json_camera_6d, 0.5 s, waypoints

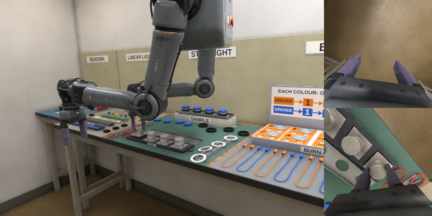R -126 109 1378, 7 98 21, -96 12 -24, 44. L -352 124 1038, 6 98 21, -35 22 -91, 94. Base. Camera 450, -6 -98 -21
{"right": {"position": [-0.126, 0.109, 1.378], "rotation": [0.256, 0.186, -0.949, -0.964, 0.118, -0.238], "gripper": 0.044}, "left": {"position": [-0.352, 0.124, 1.038], "rotation": [0.935, 0.018, -0.355, -0.350, 0.219, -0.911], "gripper": 0.094}, "base": [0.000, 0.000, 0.000]}

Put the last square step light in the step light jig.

{"right": {"position": [-0.124, 0.124, 1.382], "rotation": [0.248, 0.184, -0.951, -0.966, 0.118, -0.230], "gripper": 0.061}, "left": {"position": [-0.352, 0.124, 1.038], "rotation": [0.935, 0.018, -0.355, -0.350, 0.219, -0.911], "gripper": 0.094}, "base": [0.000, 0.000, 0.000]}
